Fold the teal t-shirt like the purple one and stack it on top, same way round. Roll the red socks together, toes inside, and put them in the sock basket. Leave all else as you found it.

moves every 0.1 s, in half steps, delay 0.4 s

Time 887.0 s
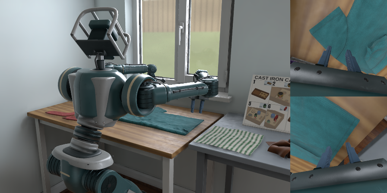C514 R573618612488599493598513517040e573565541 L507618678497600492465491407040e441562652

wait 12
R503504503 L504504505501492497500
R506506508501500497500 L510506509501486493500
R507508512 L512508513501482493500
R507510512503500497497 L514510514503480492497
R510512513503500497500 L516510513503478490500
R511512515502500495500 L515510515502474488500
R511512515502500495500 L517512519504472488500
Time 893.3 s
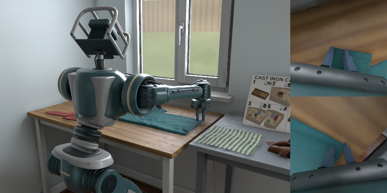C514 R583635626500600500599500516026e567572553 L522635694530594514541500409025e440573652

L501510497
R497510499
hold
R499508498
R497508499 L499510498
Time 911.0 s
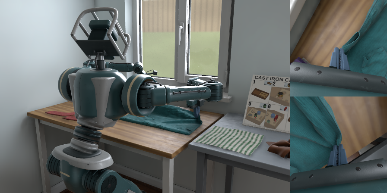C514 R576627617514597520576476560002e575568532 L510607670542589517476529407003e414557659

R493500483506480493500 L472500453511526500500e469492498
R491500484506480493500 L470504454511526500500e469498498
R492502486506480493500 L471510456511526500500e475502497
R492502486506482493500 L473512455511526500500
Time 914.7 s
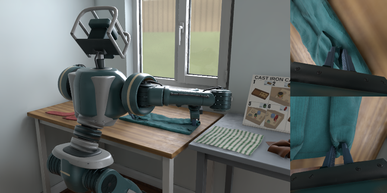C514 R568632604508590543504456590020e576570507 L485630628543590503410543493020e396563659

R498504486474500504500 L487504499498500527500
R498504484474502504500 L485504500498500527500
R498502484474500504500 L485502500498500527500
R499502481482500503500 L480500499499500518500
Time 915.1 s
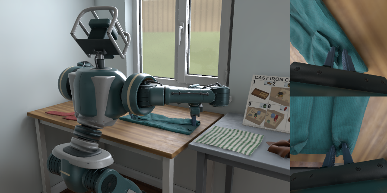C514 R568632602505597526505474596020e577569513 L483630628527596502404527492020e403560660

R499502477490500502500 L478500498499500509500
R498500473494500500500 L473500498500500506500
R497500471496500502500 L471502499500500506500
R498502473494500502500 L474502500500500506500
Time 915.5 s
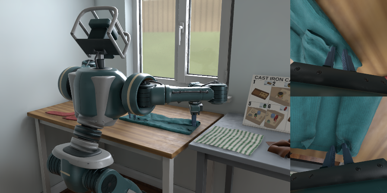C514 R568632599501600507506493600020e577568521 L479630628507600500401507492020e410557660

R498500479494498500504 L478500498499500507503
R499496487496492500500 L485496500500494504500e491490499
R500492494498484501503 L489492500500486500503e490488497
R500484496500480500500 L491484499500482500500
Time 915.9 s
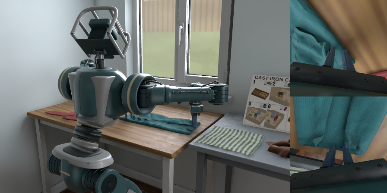C514 R567633592500600501506499600020e577568517 L473631627502600500400502492020e408557660

R499478498500480500504 L491478499500482500503
R499472498500480500500e499484498 L496470500500484500500
R499468498500480500504 L496466502500484500500
R499464498500480500500 L496464500500482500500
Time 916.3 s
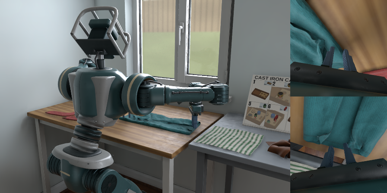C514 R567632590500600499497501600027e577567517 L470629627500600500401500485025e406555659

R499464498500482500500 L497464499500484500500
R502476499500488500500 L500476500
L500492500500498500503
hold
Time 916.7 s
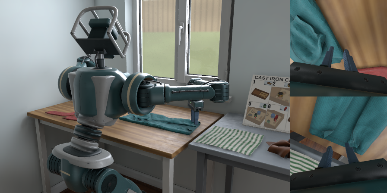C514 R567625589500600500482500598035e577564516 L469623627500600500404500472028e403552659

R500500500
hold
hold
R502500504500508500500 L519500488499492498500
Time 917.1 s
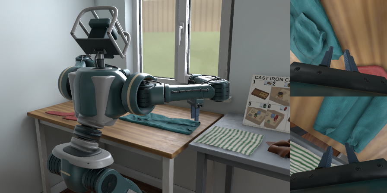C514 R567621589500600500475500597035e577563515 L469618627500600500406500467031e402550658

R500502506500516500500 L538500476498484496500
R503504507500518500500 L548500469498482494500
R503502507500520500500 L550500469497480493503
R501502508500522500500 L554502467496478491500e552494494
R502502510500522500503 L555502465496478491500
R504502509500524500500 L557500464496476491500
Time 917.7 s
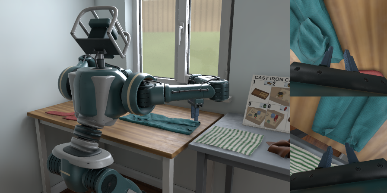C514 R567621590500600500482500598035e577563516 L474618624502600500408502460031e407549658

R504502509500526500500 L560500462496474491503
R503502512500526500500 L562500462498474490500
R503504512500526500500 L562500462497472488500
R505504511502528499500 L562500462497472488500e556496479
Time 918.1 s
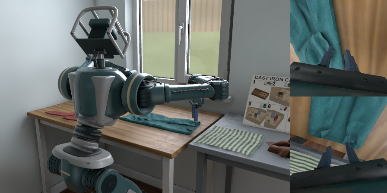C514 R568622592500600499499501600038e577563518 L486619616509600498417507445034e418548657

R505502513502530499500 L564502461495470489504e558494474
R503502514500530500500e499496513 L563502463495470489500
R503502512500530500503e498490512 L561500464497470488500
R505504511500530500500 L561500464497468488500
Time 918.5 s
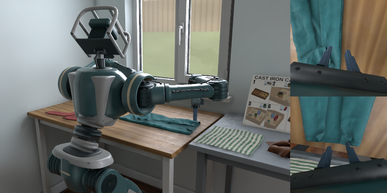C514 R569622595500600500522500597038e577564520 L502619607518598499433512427037e435548652

R505504513500530500500 L561500464495468487503
R503502514500532500500 L559502465495470487500
R503502512500532500500 L555502466497470488500
R503504512500530500500 L552502470497468488500
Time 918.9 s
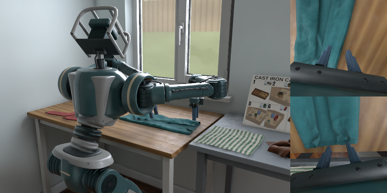C514 R569623597500600500542500591041e577563523 L514619599525597502451515414041e445548648

R505504513502530499503 L551502471497470488500
R505502513502530499500 L549504471495474489500e536502466
R503502512500530500500 L547504472493478488503
R503504512500528500500 L544506475491480489500
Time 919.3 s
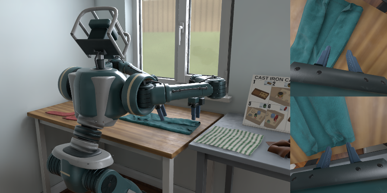C514 R570623600500600499563501578041e576563525 L527619592533594506474516405044e456549640

R503504512500528500500 L540510477491482489500
R505502511500526500500 L538510478494484490500
R504502509500524500500 L535510479494484490500
R502502510500524500500 L531510481494484490500
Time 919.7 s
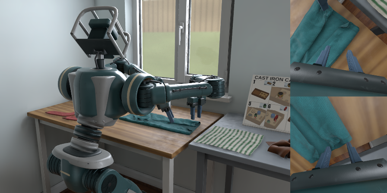C514 R571624603500600500580500559044e576563529 L539620585540591509496512401047e465552631

R502502510502524499500 L530512483494484492500
R504502509502522499500 L528512484494486492500
R504502509500520500500 L524510486494486492500
R503502507500518500500 L521508489495488493500e512508482
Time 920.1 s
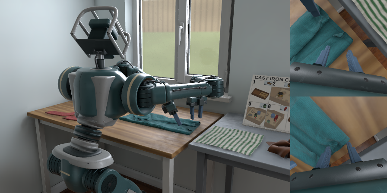C514 R572625606500600499591501542044e575564531 L547623580546588510510507401047e470556626

R502502506500516500500 L518508491496490495500e510502483
R502502504500510500500 L510506494497494497500
hold
hold
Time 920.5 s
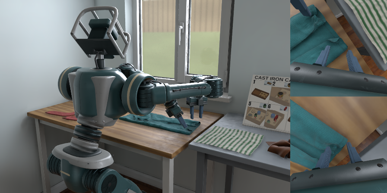C514 R573625607500600500596500527044e575564533 L553625577550586512521502402047e473559621

hold
R500506500 L500506500
R500512500 L500512500
R500518500 L500516500
R500520500 L500518500
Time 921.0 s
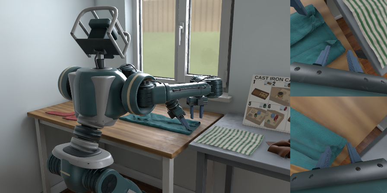C514 R573626608500600500597500523044e575564533 L554626577551585512523500403047e474559620

R499522503 L500518500
R499522503 L500516500499500498500e500524504
R500518500500498500500 L498516501e499530507
R500514500 L498514501e501522502
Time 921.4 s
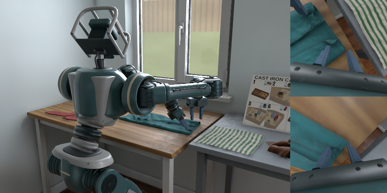C514 R573628608500600500597500523044e575565533 L554628577551585512523500403047e474560620

R501508502 Le499512503
hold
R500500500
hold
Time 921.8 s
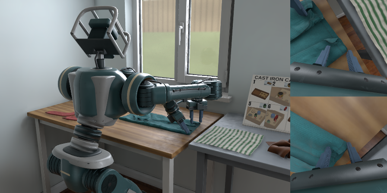C514 R573633608500600500597500524044e575567534 L554632577551585512523500403047e474566621

hold
hold
R500502500 L502502499
R500506500 L503504501
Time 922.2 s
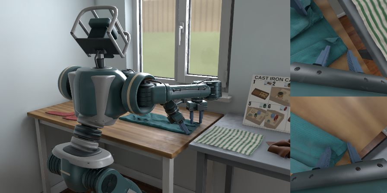C514 R573633609500600500597500524044e575567534 L554633577552585512523500403047e474566621

R500508500 L503504501
R500508500 L503504501
R500506500 L503506501
R500506500500500500497 L503506501500500500494
R499508498 L503506501
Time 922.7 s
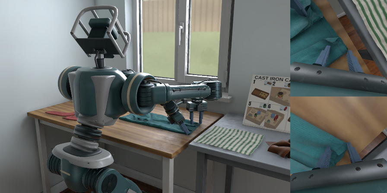C514 R573634608500600500597500524044e575567534 L554633577552585512523500403047e474567621

R497506499500500500494 L503506503500500500493
R497506497 L502504504
R497508497499500498495 L500504504500500500495
R495508498 L500506504
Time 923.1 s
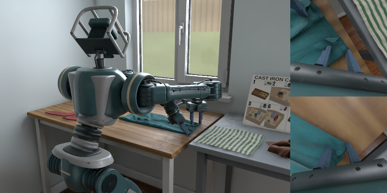C514 R573635609500600500597500524041e575568534 L555634577552585512523500403041e474567620

R497508499500500500495 L500506504498500501495
R495508498
R497508497500502500495 L502506504498500501495
R497508497 L500506504
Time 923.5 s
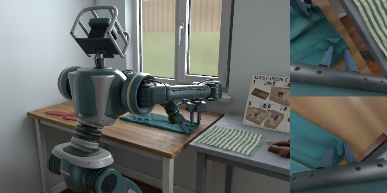C514 R572635608500600500597500524030e575568534 L555634578552584513523501403030e474567621

R497508499498500501494 L500506504500500500495
R495508498 L500506506
R497508497500500500495 L500506504498500501494
R495506498 L500508506
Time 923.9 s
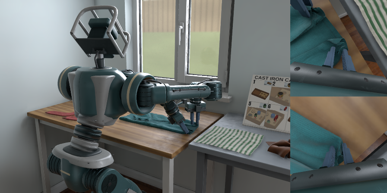C514 R571635608500600501597500524021e575568534 L555634579552585513523500403020e474567621

R497508499499500498495 L500508504498500501495
R497508499498500501495 L498506505501500502495
R495508498 L500506504
L500508504
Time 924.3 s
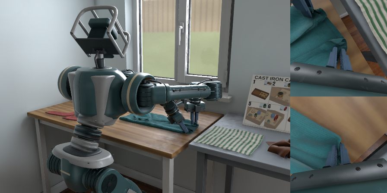C514 R570635608500600501597500524011e575568534 L554634580552584513523500403010e474567622

hold
hold
hold
hold
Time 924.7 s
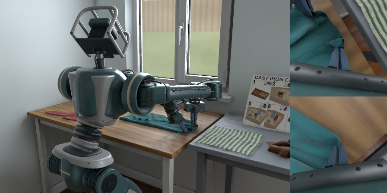C514 R569635608500600500597500524004e575568534 L554634580552584513523501403004e473567622

hold
R496498502 L498498505
R493488503 L494490507
R490480506500500500500 L492482507
R490472506 L490476506
R489470509501504497500 L489474509497498499500
R489470509501508497500 L487474510496494500500
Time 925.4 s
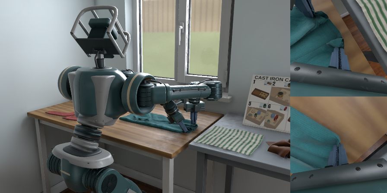C514 R569634608500600500597500524004e575567534 L554634581552585513523501403004e473567623

R487470510499512498500 L485472511494490500500
R484468513498514496500 L482472509492490501500
R482466514500516496500 L481470512490488502500
R481466512500518496500 L480468515490486502500
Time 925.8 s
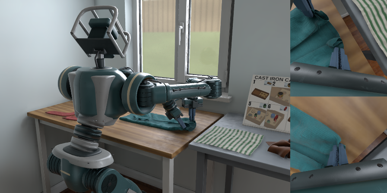C514 R566627610501600500598499521004e574565535 L551628583552585512526499403003e470564627

R479466513500518496500 L478468515490486502500
R478466515500518496500 L476466516490486502500
R476466516500518496500 L475466517490486502500e480480519
R476466516500518496500 L472466516490486502500e478480520
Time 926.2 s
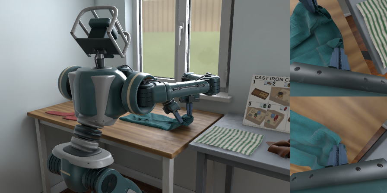C514 R563621612504600500599496511004e574562538 L548622585550586511533493406003e468562630

R475466517500518496500 L471468518490486502500e473484524
R473466518500518494500 L471468518490486502500
R473468518500518494500 L471468518490486502500
R473468518500518496500 L469466519490488502500
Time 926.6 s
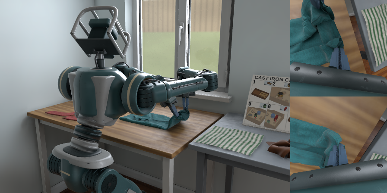C514 R557612616508600499600492495004e571558543 L541613589548587510545486412003e462558636

R473470518502518495500 L469470519492488501500
R473472518502516495500 L470472521492488501500
R473474518500516496500 L471472518492488501500
R473476518498514496500 L471474518493488503500
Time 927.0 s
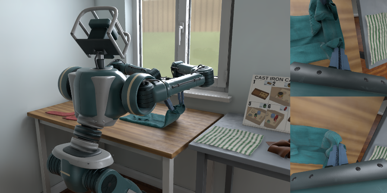C514 R552606619511599498598488483004e569554548 L535607593546588508553480417003e458555640

R473478518501514497500 L471476518493490503500
R476480516501514497500 L473478518492490501500
R477480514501512497500 L476478516494490500500
R479484513501508497500 L477482514494492502500e478486509
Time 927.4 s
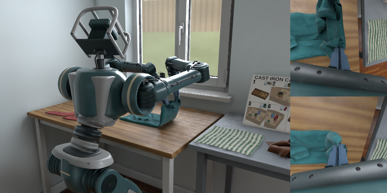C514 R546600623515599496594485471004e565550554 L529600597545589507560476424003e451553645

R488490507499504498500 L486490508
hold
hold
hold
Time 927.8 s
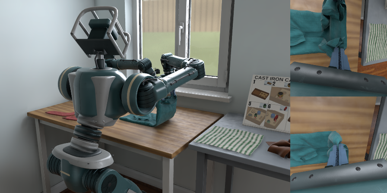C514 R540595626516599496591483462004e560548559 L523595601543590505566472430003e445552648

hold
hold
B500504500
B500511500
B499519500
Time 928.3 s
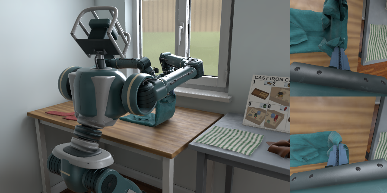C514 R539594627517598495590483461004e559547561 L522594602543590505567472431003e443550649

L498498501499500498500 B499525500
B499529500
B499531500
B499531500
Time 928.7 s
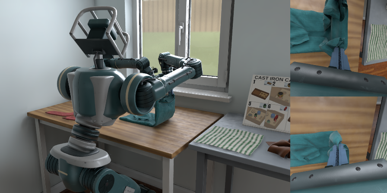C514 R537594629517598495590483461004e557547562 L519594603543590505567472431003e441550650

B499529500
B499524500
B499519500
B499512500
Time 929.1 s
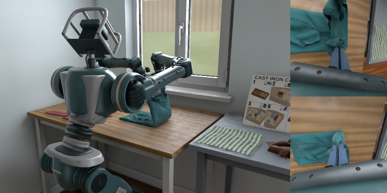C514 R526594636517598495590483461004e547547569 L508594611543590504566472431003e431551657

hold
hold
hold
hold
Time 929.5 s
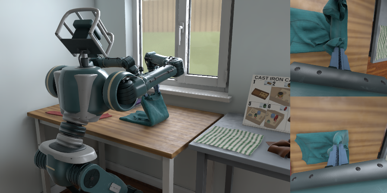C514 R517594642517598495590482461004e537547576 L499594617543590504566471431003e420551664

hold
hold
hold
hold
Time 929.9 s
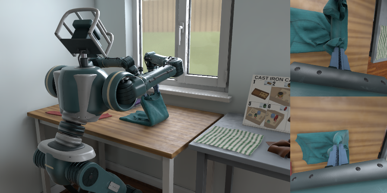C514 R517594642517598495590483461004e537547575 L499594616543590504566471431003e421551664

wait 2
R493504505497498499500 L493506503501502497500
R487510510495494498500 L486510508501504497500
R484514513494492496500 L481512512501504497500
R484516513494492496500 L480514510502506495500
R482516514492492497500 L479518511502506495500
R480516515491492495500 L477518512502506495500
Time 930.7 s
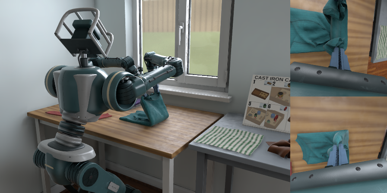C514 R517595642517598494591482462004e536547576 L499595616544590505566471430003e420551664

R480518515491490495500 L477518514502506495500
R478522515491490495500 L477520514502508495500
R478524515490490496500e466500529 L477522514502508495500
R476522516490490496500e462492529 L476524514502508495500
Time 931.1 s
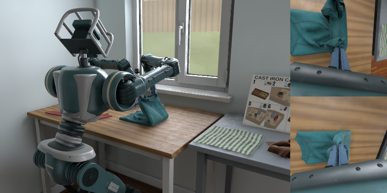C514 R513598645520597490592478468004e532548582 L495598619547588504562470427003e414554668

R478522515491488495500e463500530 L473526513503508492500
R478526515491488493500 L474526515503508492500
R478528515490490496500 L476526514502508495500
R476526516490490496500 L477526514502506495500
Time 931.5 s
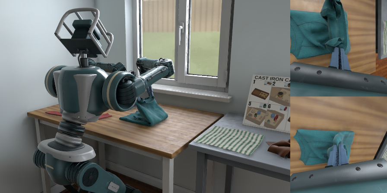C514 R508603648524596484593472477004e525549588 L490602622551586503556469423003e407558671

R478526515491492495500 L477528514502506495500
R478528515494492496500 L476528514502506495500
R480528515495492498500 L477528514502506495500
R479528513494492496500 L479526513e460512503
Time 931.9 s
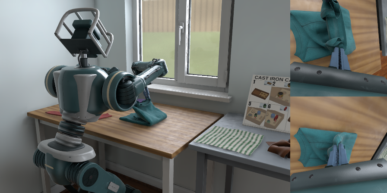C514 R503609652530593479594467489004e515552596 L483609626556583501549468419003e395564674

R479528513494492496500 L479528513501504497500
R481528512494492496500 L481526512502506495500
R483526511495494498500 L483526511502506495500
R485524511495494498500 L485524511501504497500
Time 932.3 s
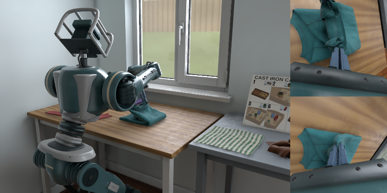C514 R499614655533591476593465495004e509555600 L479614628559581500545468417003e388568675

R486524508495494498500 L485524511501504497500
R486522508495494498500 L487522510501504497500
R488520507497496497500 L488522507501504497500
R490518506497496497500 L490518506
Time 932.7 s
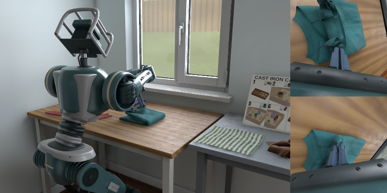C514 R494620658537589473592462502004e501560604 L474620631562579499540468414003e380571675

R493512503 L493510503
hold
L500500500
hold
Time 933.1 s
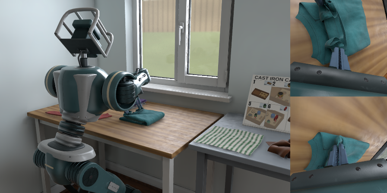C514 R491625660540587472592461507004e495564606 L471626633563578498537468413003e374575674

hold
R499500503501502502504 L497500503501500497505
R499500503504504505508 L493502505501500497509
R496502502506504504500 L493502505
R497502503506504504503 L497500503501500502500
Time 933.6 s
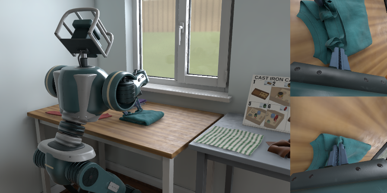C514 R490627660541587471591460509004e493566606 L470627633563577498537468413003e373575674

R495502504510508509500 L497500503503494512500
R494500502515512511503 L497502503505488522506
R497500503516514513500 L497502503508484525500
R493502505517516515500 L496502506508484525500e559474506
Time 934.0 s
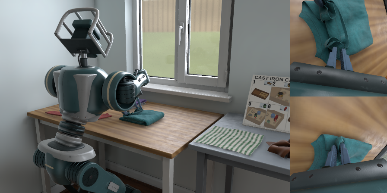C514 R490627661538588473592462505015e494565606 L469627634564577498536468413012e371575673

R493502503517518515500 L494504507505484524500
R491504504514518514500 L492504507505484522500
R488506507514518514500 L489506509506486519500
R485508511514520514500 L485508511506486519500
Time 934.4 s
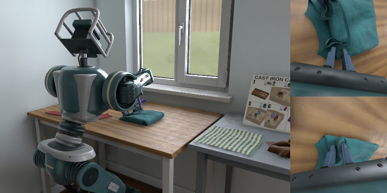C514 R489627661529593479595469495018e500564604 L469627635553584506547476415018e379573675

R485508511514520514500 L483508511506486521500
R483506511514518514500 L483506511506486519500
R483504511511512511500 L483506511503490512500
R483506511505508507500 L484506513
